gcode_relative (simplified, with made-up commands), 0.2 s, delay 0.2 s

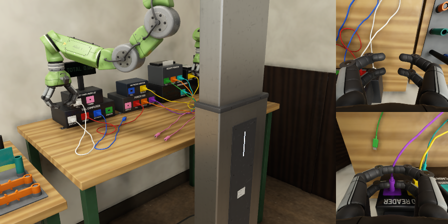R 512 -502 118, -1 0 -100, -3 100 0, 0, tips 19 -1 128, 18 8 128, -18 10 128, -18 -11 128. L 404 414 145, 0 0 -100, 0 100 0, 27, tips 18 21 131, 18 -21 131, -18 -21 131, -18 21 131. Base. Camera -724 811 477, 73 -61 -31, -65 -76 -2

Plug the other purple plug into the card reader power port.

T1 G91 G1 X0.0 Y0.0 Z0.0 A0.0 B0.0 C0.0 S0.2
T1 M100 (thumb) 0.2 -8.1 7.5
T1 M100 (index) 0.0 7.8 12.3
T1 M100 (middle) 0.0 7.0 10.9
T1 M100 (ring) 0.0 -7.8 10.4
T2 G91 G1 X-0.8 Y-10.5 Z-4.0 A0.0 B0.0 C1.0 S21.5
T2 M100 (thumb) 0.0 -3.5 -0.7
T2 M100 (index) 0.0 5.0 -1.9
T2 M100 (middle) 0.0 5.7 -2.2
T2 M100 (ring) 0.0 -6.6 -2.0
